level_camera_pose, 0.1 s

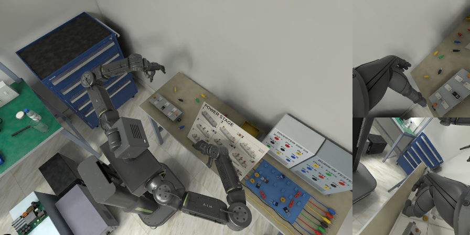R 63 1114 367, -3 99 12, -81 -9 59, 14, tips 14 20 90, 14 58 91, 6 36 62, -8 33 56, -18 33 50. L -170 899 762, 0 100 0, -76 0 -65, 81, tips 13 10 103, 18 -89 104, 3 -90 105, -11 -90 102, -24 -88 86. Base. Camera 1211, -6 88 47, 100 7 0
R516779342497599512419491559014t500500500i500500500m500500500r500500500l500500500 L458725441500600500424500435081t500500500i500500500m500500500r500500500l500500500 B500500500

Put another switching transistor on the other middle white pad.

R516778342 L457725440500600500424500435081 B505435509
